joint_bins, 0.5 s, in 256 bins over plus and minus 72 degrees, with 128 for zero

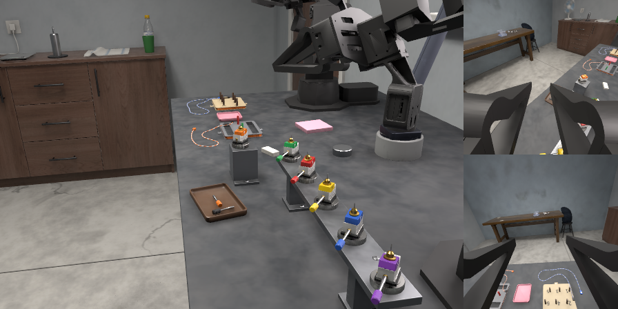R joints -100 -67 148 87 109 101, 253 -486 1126, 99 13 -11, 12 -99 -6, 66. L joints 3 -46 141 56 39 107, 330 350 1072, 72 -56 -41, -65 -75 -12, 24. Camera 438 882 1167, -6 -93 -36, -100 8 -3

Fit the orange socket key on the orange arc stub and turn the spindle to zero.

128 128 128 128 128 128 255 144 167 116 126 128 111 93
